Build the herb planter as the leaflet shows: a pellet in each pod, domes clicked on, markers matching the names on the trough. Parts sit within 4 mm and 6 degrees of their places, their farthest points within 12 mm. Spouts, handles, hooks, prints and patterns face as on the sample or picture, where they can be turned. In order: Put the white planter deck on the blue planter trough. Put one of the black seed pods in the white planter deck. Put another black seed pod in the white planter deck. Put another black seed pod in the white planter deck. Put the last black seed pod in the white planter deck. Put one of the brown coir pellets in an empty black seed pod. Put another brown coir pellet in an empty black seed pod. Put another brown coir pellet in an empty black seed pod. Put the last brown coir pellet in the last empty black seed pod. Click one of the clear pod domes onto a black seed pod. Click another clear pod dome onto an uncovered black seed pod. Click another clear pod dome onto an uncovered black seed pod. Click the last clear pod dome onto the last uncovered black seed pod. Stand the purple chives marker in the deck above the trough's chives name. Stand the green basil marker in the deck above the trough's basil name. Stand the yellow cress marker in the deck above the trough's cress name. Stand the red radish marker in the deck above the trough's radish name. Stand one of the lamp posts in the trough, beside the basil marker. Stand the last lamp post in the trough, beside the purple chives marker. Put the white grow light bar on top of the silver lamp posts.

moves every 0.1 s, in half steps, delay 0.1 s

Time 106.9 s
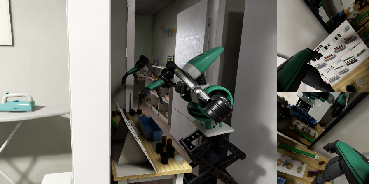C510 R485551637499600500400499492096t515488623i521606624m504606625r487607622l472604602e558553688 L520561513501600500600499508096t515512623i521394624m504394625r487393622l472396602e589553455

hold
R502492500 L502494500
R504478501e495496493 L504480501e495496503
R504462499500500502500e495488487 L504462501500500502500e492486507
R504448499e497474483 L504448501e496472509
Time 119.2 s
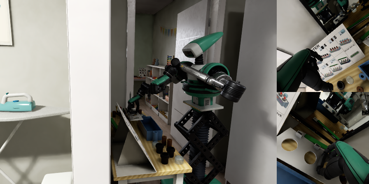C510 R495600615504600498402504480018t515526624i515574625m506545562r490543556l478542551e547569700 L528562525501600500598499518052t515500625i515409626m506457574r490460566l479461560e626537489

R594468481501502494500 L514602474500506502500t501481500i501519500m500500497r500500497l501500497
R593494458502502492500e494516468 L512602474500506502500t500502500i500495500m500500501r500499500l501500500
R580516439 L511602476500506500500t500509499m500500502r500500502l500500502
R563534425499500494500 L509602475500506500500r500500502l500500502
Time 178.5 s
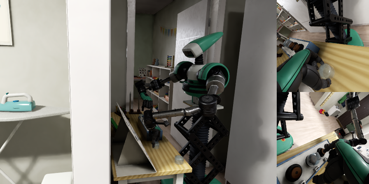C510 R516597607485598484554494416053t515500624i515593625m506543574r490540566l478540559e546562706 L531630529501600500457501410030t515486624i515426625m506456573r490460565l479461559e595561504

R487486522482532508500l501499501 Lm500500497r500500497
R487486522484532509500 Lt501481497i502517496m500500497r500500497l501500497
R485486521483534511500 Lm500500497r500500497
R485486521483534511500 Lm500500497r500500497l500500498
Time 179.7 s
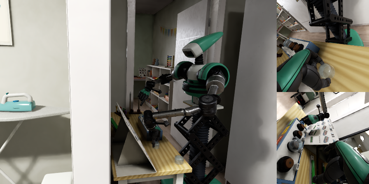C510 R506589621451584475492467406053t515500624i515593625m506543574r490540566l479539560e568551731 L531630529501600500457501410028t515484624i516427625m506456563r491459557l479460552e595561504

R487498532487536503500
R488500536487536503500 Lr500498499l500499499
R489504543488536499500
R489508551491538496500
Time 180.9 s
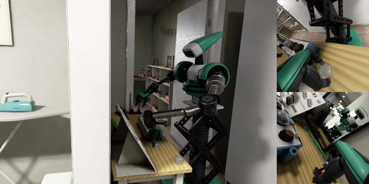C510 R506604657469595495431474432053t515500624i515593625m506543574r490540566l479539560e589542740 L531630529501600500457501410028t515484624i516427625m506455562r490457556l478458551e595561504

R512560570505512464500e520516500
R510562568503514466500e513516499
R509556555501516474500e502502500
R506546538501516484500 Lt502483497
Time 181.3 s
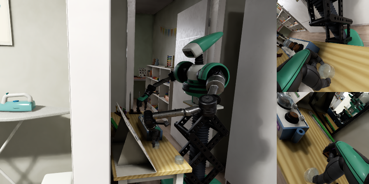C510 R509617671494600499422495438053t515500624i515593625m506543574r490540566l479539560e591544740 L531630529501600500457501410028t515484624i516427625m506455562r490457556l478458551e595561504

R504528519502512492500
hold
hold
hold
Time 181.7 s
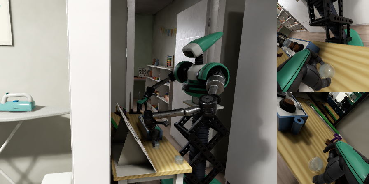C510 R510621675499600500417499444053t515500624i515593625m506543574r490540566l479539560e591544740 L531630529501600500457501410028t516484624i516427625m506455562r490457556l478458551e595561504

hold
L500468502500502500500
L501436506
L498408518502504498500
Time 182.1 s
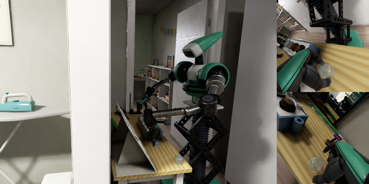C510 R510621675499600500417499444053t515500624i515593625m506543574r490540566l479539560e591544740 L531622530501600500456501410028t516484624i516427625m506455562r490457556l478458551e596559502

L499402535505506497500
L494406558507508497500
L492420576507508497500e474486507
L491440594505508495500e464492517
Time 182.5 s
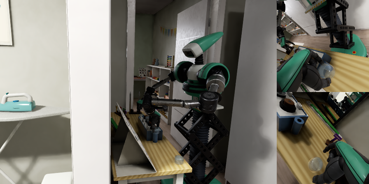C510 R510621675499600500417499444053t515500624i515593625m506543574r490540566l479539560e591544740 L530605540502600504452505412028t516484624i516427625m506455562r490457556l478458551e593555502

L491458602505506495500
L488474608507506497500
L487486612507506497500
L489502612507508497500
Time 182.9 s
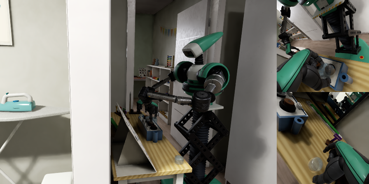C510 R510621675499600500417499444053t515500624i515593625m506543574r490540566l479539560e591544740 L527599563505600507448509415028t516484624i516427625m506455562r490457556l478458551e584557509

L490516606505506497500
L490530586505506497500e466516544
L494536560504504499500
L496526530
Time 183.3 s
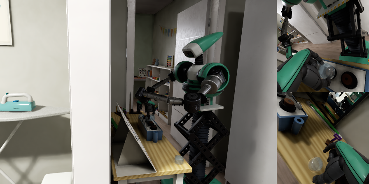C510 R510621675499600500417499444053t515500624i515593625m506543574r490540566l479539560e591544740 L525604581508599510445513418028t516484624i516427625m506455562r490457556l478458551e577560518

hold
hold
hold
hold
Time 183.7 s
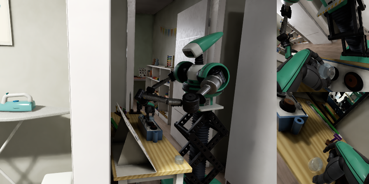C510 R510621675499600500417499444053t515500624i515593625m506543574r490540566l479539560e591544740 L525605582508599510445513418029t516485624i516427625m506455562r490457556l478458551e577561519

hold
L500512498502500498500t501474495i503525493m500500501
L502522498504502499500t501471494i503528492
L502524498t501470493
L502516500502500500500
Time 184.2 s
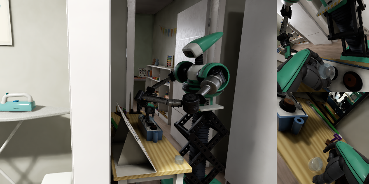C510 R510621675499600500417499444053t515500624i515593625m506543574r490540566l479539560e591544740 L526609582508599512444515418029t516485624i514427625m506455563r490457556l478458551e577563519

L503510505t502470493m500500499
L506504509500500502500i505529491
L506504509492500507500
L507506508485500511500
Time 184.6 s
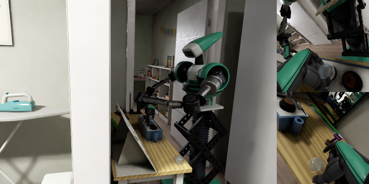C510 R510621675499600500417499444053t515500624i515593625m506543574r490540566l479539560e591544740 L526610583507599512444514418029t516485624i515427625m506455562r490457556l478458551e578563519

L503506505486500509500
L502506502489500506500
L500514500
L500520500
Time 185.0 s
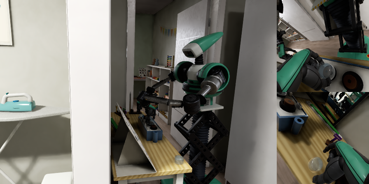C510 R510621675499600500417499444053t515500624i515593625m506543574r490540566l479539560e591544740 L527612584501600503444503417028t516484624i516427625m506455562r490457556l478458551e578563519

L500528498
L500534498500500500500
L498532498
L498528498
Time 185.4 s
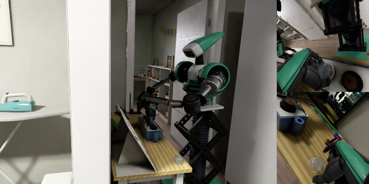C510 R510621675498600500417499444053t515500624i515593625m506543574r490540566l479539560e591544740 L527613584500600503444502417028t516485624i516427625m506455562r490457556l478458551e578563519

L499514496
L501500496
L499488496
L499478496
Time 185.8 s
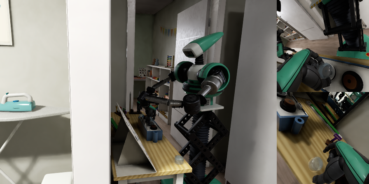C510 R510621675499600500417499444053t515500624i515593625m506543574r490540566l479539560e591544740 L527612583501600502444503417029t516485624i516427625m506455562r490457556l478458551e578563519

L500478498
L502488500
hold
hold
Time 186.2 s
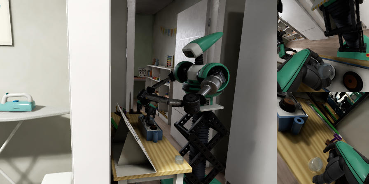C510 R510621675499600500417499444053t515500624i515593625m506543574r490540566l479539560e591544740 L527609583501600503444503417029t516485624i516427625m506455562r490457556l478458551e578562518

hold
hold
hold
L502500498
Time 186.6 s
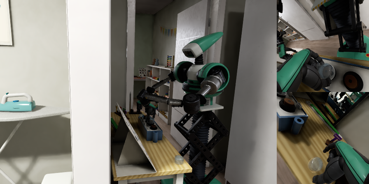C510 R510621675499600500417499444053t515500624i515593625m506543574r490540566l479539560e591544740 L526609583501600503444503417029t516485624i516427625m506455562r490457556l478458551e578562518

hold
hold
hold
L498510502499500496500
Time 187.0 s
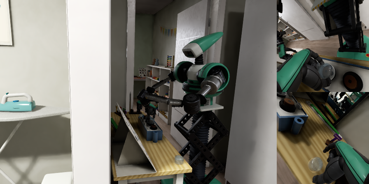C510 R510621675499600500417499444053t515500624i515593625m506543574r490540566l479539560e591544740 L527609583501600503444503417029t516485624i516427625m506455562r490457556l478458551e578562518

L495518503498500491500
L497514505497500493500
hold
L500500500
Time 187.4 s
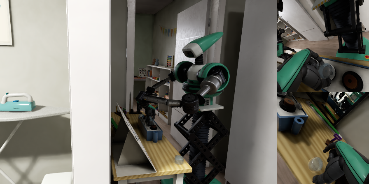C510 R510621675499600500417499444053t515500624i515593625m506543574r490540566l479539560e591544740 L526612584505600501444504417029t516485624i516427625m506455562r490457556l478458551e576563521

hold
R500502500t500503500i500497500 Lt501477495i502522494
R500518500500500498500t500505500i500495500 L500498500t500492499i500508499
R502534500500498498500i500495500 L500496500t500501500i500499500
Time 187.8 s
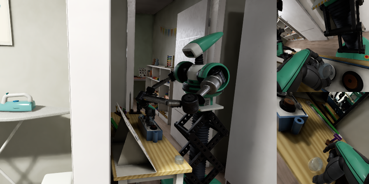C510 R510622675499600500417499444051t515501624i515591625m506543574r490540566l479539560e590543740 L526612584505600501444504417029t516485624i516427625m506455562r490457556l478458551e576563521

R502536500t500505500i500495500 L498496500t500501500
R500526500t500505500i500495500 L498494500t500502500i501498500
R500514500i500495500e484490499 L500490500t500502500i500498500
Rt500504500i500495500e494492501 L502482500t500505500i500494500m500500502r500501501l500501501
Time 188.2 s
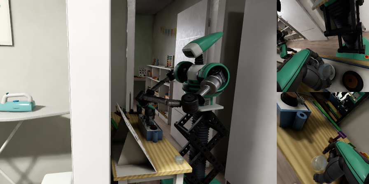C510 R510628675499600500418500443041t515508624i515584625m506543574r490540566l479539560e585541740 L526611584505600501444504417033t515488624i516424625m506455562r490457556l478458551e576563521

Rt500504500i500495500 L503464495t500508500i500489500m500501506r500501502
Rt500504500i500495500 L506450483500498500500t500512500i500484500m500502507r500502506l501502505e505478478
Rt500504500i500495500 L517462448500494500500t500508500m500502508r500501504l501501504e528478455
Rt500504500i500495500 L531484412500490500500i499493500m500500506r500503504l501502504
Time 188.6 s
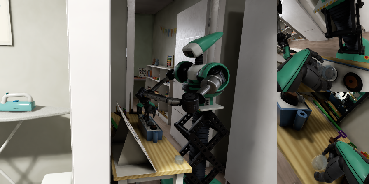C510 R510629675499600500418500443035t515511624i515579625m506543574r490540566l479539560e585541740 L527603581505600501445504417048t515497624i516411626m506457568r490459560l478460554e578559516

Rt500504500i500495500 L537500391500486500500r500502503l501502503
Rt500504500i500495500 L538508387500486502500m500499502r500501503
Rt500502500i500498500 L537512389498488502500r500500502l500500502
Rt501508499i501492499m500500498r500500498l500501498 L537514391498488500500m500500501r500500502
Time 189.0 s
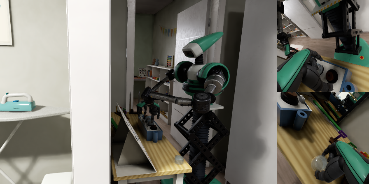C510 R510628675499600500418500443030t515514625i515575626m506543574r490540566l479539560e585541740 L535604556503600501454503411053t515500624i515407626m506456573r490461564l479462558e594557502

Rt501515498i502485497m500500497r500500497l501500497 L537516391498488500500r500499502e570474457
Rt501517497i502483496m500500497 L535518391500486500500l500499501e567472463
Rt501518497i502482496m500500497r500500497l501500497 L535520391500486500500e564472468
Rt501518497m500500497r500500497 L537522391498488500500
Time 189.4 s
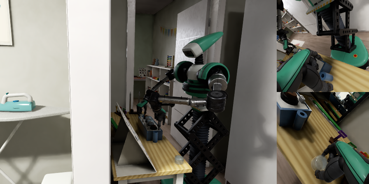C510 R510629675499600500418500443027t515516624i516573625m506543571r490540563l479539557e585541740 L543608534503600502463503407053t515500624i515407626m506456574r490460566l479461559e608551494

Rm500500497l500500497 L537522391498488502500l500500501
Rm500500497r500500497l500500498 L537522393498488502500
L535524393498486502500
Rm500500497r500501497l500501498 L535526393500486500500
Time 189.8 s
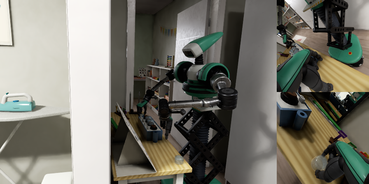C510 R510629675499600500418500443027t515516624i516573625m506544567r491540560l479539554e585541740 L550613511502600501471501404053t515500624i515407626m506456574r490460566l478461560e619547491

L535532393500488500500
Rm500500497l500501498 L533536399498488502500
Rm500501498r499501498 L527538418498488502500
L521536439498492500500
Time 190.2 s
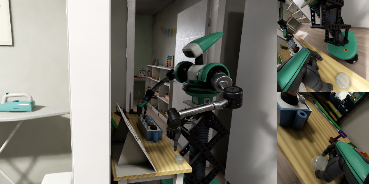C510 R510629675499600500418500443027t515516624i516573625m506544564r491541558l479540552e585541740 L556619492501600501479501402053t515500624i515407626m506456574r490460566l478461560e622546491

L511522468498496500500
Rt502518497m500501499r500502499l500501499
L500500500
hold
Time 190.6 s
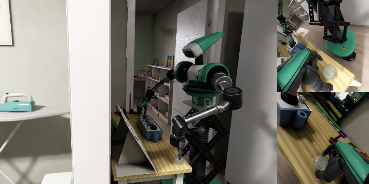C510 R510629675499600500418500443028t515516624i516573625m506545563r490542556l478541551e585541740 L558623486501600500482500402053t515500624i515407626m506456574r490460566l478461560e621547491

R502496500
R511480498492498498500
R521466496484498497500
R537462491475496495500e582536501
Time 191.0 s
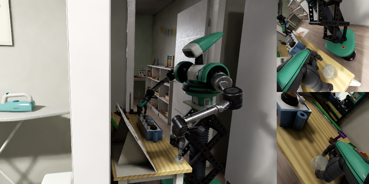C510 R511626674500600497418498442028t515516624i516573625m506545563r490543556l478541551e590543740 L558623486501600500482500402053t515500624i515407626m506456574r490460566l478461560e621547491

R548466486466494495500e592550491
R553470480462492494500e594558481
R554474477462490494500e588564469
R554472464462488494500e577564463
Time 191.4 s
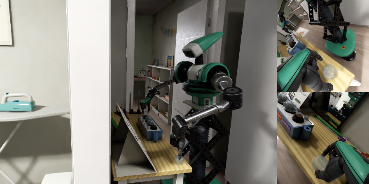C510 R521619671505597474421488440028t515516624i516573625m506545563r490543556l478541551e610554737 L558623486501600500482500402053t515500624i515407626m506456574r490460566l478461560e621547491

R553470454464488495500
R543464433472486498500
R528458414483484503500
R504458403502484509500
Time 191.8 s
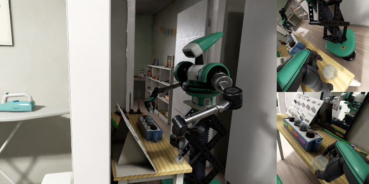C510 R531612659510588454426476437028t515516624i516573625m506545563r490543556l478541551e616561733 L558623486501600500482500402053t515500624i515407626m506456574r490460566l478461560e622547491

R482464402518486514500
R473472417523488515500
R473478435522492513500
R474482448520494512500e412498492
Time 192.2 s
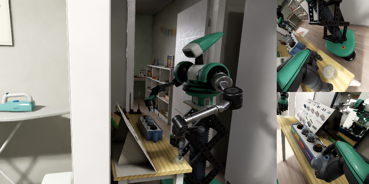C510 R527605639505594467436478427028t515516624i516573625m506545563r490543556l478541551e594555737 L558623486501600500482500402053t515500624i515407626m506456574r490460566l478461560e621547491

R472486447522494513500e437550470
R471488443521494515500e451594441
R472490437521494515500e450600426
R474496437519492514500
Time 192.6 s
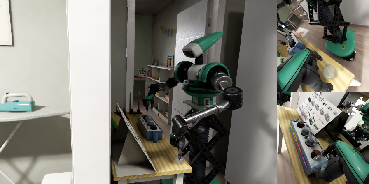C510 R522603630499598481440484422028t515516624i516573625m506545563r490543556l478541551e582570727 L558623487501600500482500402053t515500624i515407626m506456574r490460566l478461560e621547491

R477506442518492512500
R487506465511494508500
R497502487
hold
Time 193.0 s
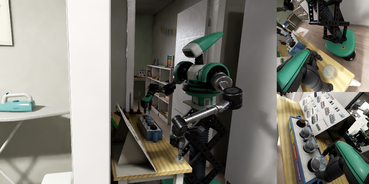C510 R518604620492599491444488418028t515516624i516573625m506545563r490543556l478541551e574577718 L558623486501600500482500402053t515500624i515407626m506456574r490460566l478461560e621547491

hold
hold
R500512502500502500500t502522496i502479495
R500524502t502528493i503473492
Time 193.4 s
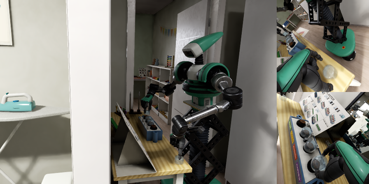C510 R518605621492599491444488418029t516516624i516574625m506545563r490543556l478541551e575577718 L558623486501600500482500402053t515500624i515407626m506456574r490460566l478461560e621547491

R502526502t502529493i503472492
R500518500t502530492i503471491
R497510495i504471491
R494504491502500498500
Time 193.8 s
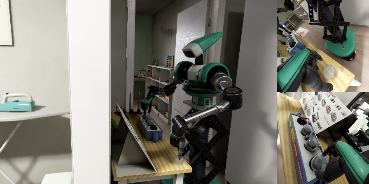C510 R518609621492599491444488418028t516516624i514574625m506545563r490543556l478541551e576578718 L558623486501600500482500402053t515500624i515407626m506456574r490460566l478461560e621547491

R494502489509500496500
R494504491514500491500
R495506495514500491500
R498508498510500492500
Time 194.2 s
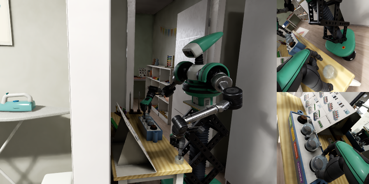C510 R517610619497600497443496418028t516517624i516574625m506545563r490543556l478541551e571580712 L558623486501600500482500402053t515500624i515407626m506456574r490460566l478461560e621547491

R502514500
R502520502502500498500
R504530503
R504536503
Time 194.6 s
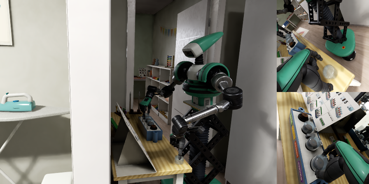C510 R517611619498600500443499418028t515517624i516574625m506545563r490543556l478541551e571581711 L559623486501600500482500402053t515500624i515407626m506456574r490460566l478461560e621547491

R503534505
R501530504
R501518504
R501504504
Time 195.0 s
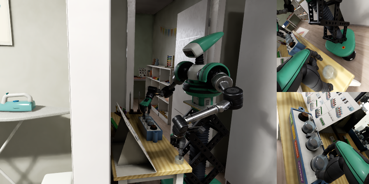C510 R517611619498600500443499418028t515516624i516573625m506545563r490543556l478541551e571581711 L559623486501600500482500402053t515500624i515407626m506456574r490460566l478461560e621547491

R503490505
R503480505
R502480502
hold
